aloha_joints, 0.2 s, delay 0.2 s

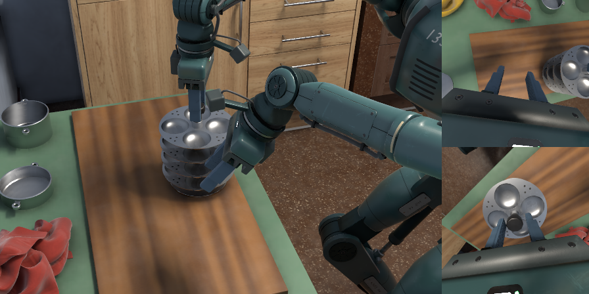R joints 105 2 -95 56 -75 94 -112, 540 15 969, 0 0 -100, 23 97 0, 40. L joints 121 54 -115 113 -100 60 51, 529 212 970, 56 -12 -82, -21 -98 -1, 44. Torso joints 297. Base. Camera 581 986 1611, -7 -79 -60, -100 9 0
[2.116, 0.939, -2.012, 1.980, -1.750, 1.040, 0.896, 0.40, 1.830, 0.029, -1.665, 0.984, -1.305, 1.640, -1.960, 0.37, 0.297, 0.000, 0.000, 0.000]

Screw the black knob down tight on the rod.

[2.117, 0.940, -2.012, 1.980, -1.749, 1.041, 0.896, 0.40, 1.805, 0.031, -1.618, 0.982, -1.349, 1.664, -2.657, 0.00, 0.297, 0.000, 0.000, 0.000]
